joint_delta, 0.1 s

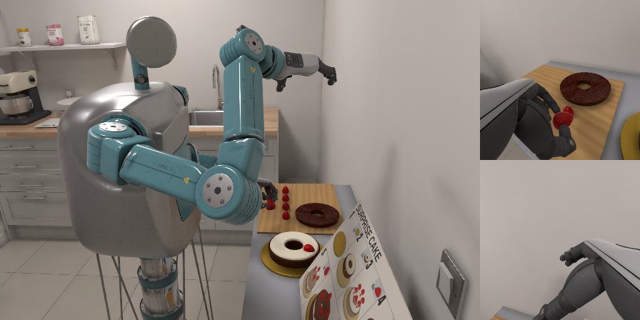R joints 80 31 -30 121 63 -86 86, 446 -57 560, 15 77 -62, 98 -3 20, 96, tips 15 -12 123, 21 106 124, 4 106 125. L joints -10 35 -32 132 -22 -80 111, 360 228 76, 44 -30 -85, -57 -82 -1, 13, tips 17 -27 107, 17 -66 108, 6 -44 67. Torso joints 443. Base. Camera 381 -948 716, -10 93 -37, 100 9 -4

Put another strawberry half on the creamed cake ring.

L512537490507551559457497t500499499i501504499m500500499
